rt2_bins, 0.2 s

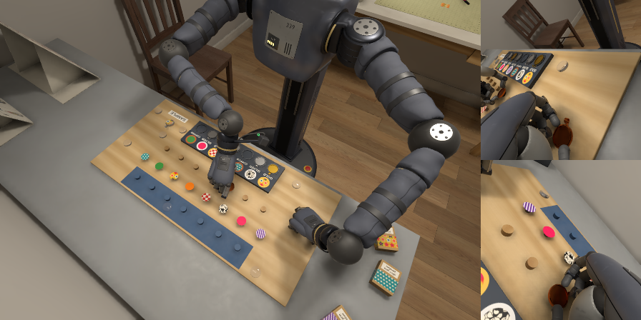R 530 141 838, 0 0 -100, 88 48 0, 16, tips 17 24 107, 17 67 108, 6 43 73, -10 40 65, -21 39 59. L 474 403 827, 0 0 -100, 39 92 0, 17, tips 17 -24 106, 17 -67 108, 6 -43 73, -10 -40 65, -21 -39 58. Base. Camera 785 421 1582, -41 -36 -84, -67 74 1

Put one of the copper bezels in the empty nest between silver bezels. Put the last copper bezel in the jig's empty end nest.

0 128 128 130 128 128 128 252 128 129 128 128 126 128 128 128 128 128 128 127 128 128 128 128 127 132 128 128 128 251 128 128 128 129 129 128 128 128 127 128 128 127 129 128 128 128 128 128
